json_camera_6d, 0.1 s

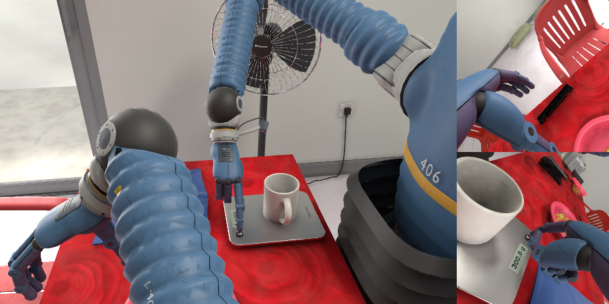R 8 124 898, 1 85 53, 3 53 -85, 0, tips 35 90 107, 30 118 142, 6 31 68, -9 29 62. L -198 173 534, 1 85 53, 99 -7 10, 116, tips 15 27 139, 23 -111 142, 6 -111 142, -10 -112 137. Camera 627, -1 -85 -53
{"right": {"position": [0.008, 0.124, 0.898], "rotation": [1.000, -0.021, 0.021, 0.029, 0.530, -0.847], "gripper": 0.000, "thumb": [0.035, 0.090, 0.107], "index": [0.030, 0.118, 0.142], "middle": [0.006, 0.031, 0.068], "ring": [-0.009, 0.029, 0.062]}, "left": {"position": [-0.198, 0.173, 0.534], "rotation": [-0.119, -0.524, 0.844, 0.993, -0.071, 0.096], "gripper": 0.116, "thumb": [0.015, 0.027, 0.139], "index": [0.023, -0.111, 0.142], "middle": [0.006, -0.111, 0.142], "ring": [-0.010, -0.112, 0.137]}}

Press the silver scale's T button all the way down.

{"right": {"position": [0.008, 0.129, 0.900], "rotation": [1.000, -0.020, 0.022, 0.029, 0.531, -0.847], "gripper": 0.000, "thumb": [0.035, 0.090, 0.107], "index": [0.030, 0.118, 0.142], "middle": [0.006, 0.030, 0.068], "ring": [-0.009, 0.029, 0.062]}, "left": {"position": [-0.198, 0.173, 0.534], "rotation": [-0.119, -0.524, 0.843, 0.993, -0.070, 0.097], "gripper": 0.116, "thumb": [0.015, 0.027, 0.139], "index": [0.023, -0.111, 0.142], "middle": [0.006, -0.111, 0.142], "ring": [-0.010, -0.112, 0.137]}}
